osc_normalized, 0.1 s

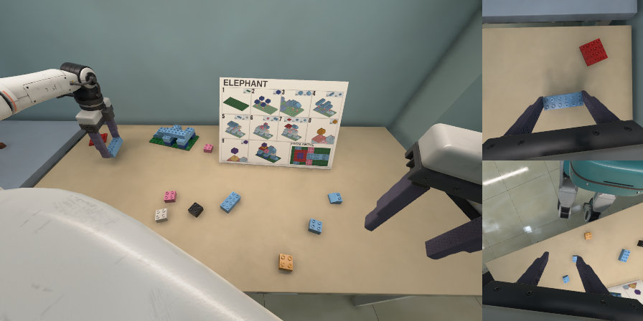R 349 -120 233, 0 0 -100, 0 100 0, 70. L 329 727 51, -10 14 -98, 79 61 0, 94. Base. Head 30 47. Camera 139 40 502, 60 34 -73, 50 -87 0

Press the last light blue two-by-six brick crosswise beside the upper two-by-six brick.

[0.000, 0.000, 0.000, 0.000, 0.000, 0.000, -0.10, 0.077, -0.051, 0.034, -0.001, -0.004, -0.172, -0.32, 0.000, 0.000, 0.000, 0.000, 0.000]
